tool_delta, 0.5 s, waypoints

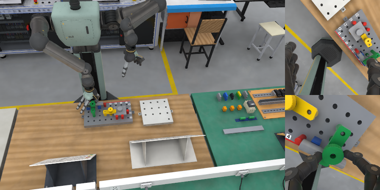R -298 1256 960, 0 100 0, -74 0 -67, 37, tips 0 -28 145, 23 103 129, 0 27 147, -23 102 130. L -35 1027 1081, 0 100 0, -59 0 -81, 126, tips 0 76 145, 23 -74 147, 0 -74 147, -23 -74 147. Base. Camera 1379, 3 77 64, 100 -4 0

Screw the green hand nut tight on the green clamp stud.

R500500500501500531481t500528489i500490509m500459481r500490508 L500500500499500501500t500500500 B500500500
